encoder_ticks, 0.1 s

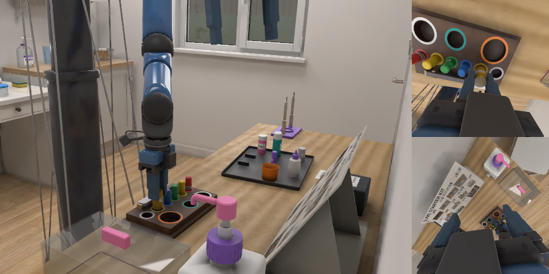R joints -11 60 58 0 -109 33, 731 -84 483, 15 3 -99, -36 -93 -8, 94. L joints -37 18 58 0 -77 56, 440 -50 72, 0 0 -100, 34 -94 0, 26. Torso joints 845. Base. Camera 1193 -606 517, -69 66 -30, 68 73 4
1918,2729,2708,2049,808,2422,94,1632,2255,2711,2047,1176,2688,26,845,0,0,2048

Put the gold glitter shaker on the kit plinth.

1918,2729,2707,2049,808,2422,94,1633,2263,2683,2047,1196,2687,20,845,0,0,2048
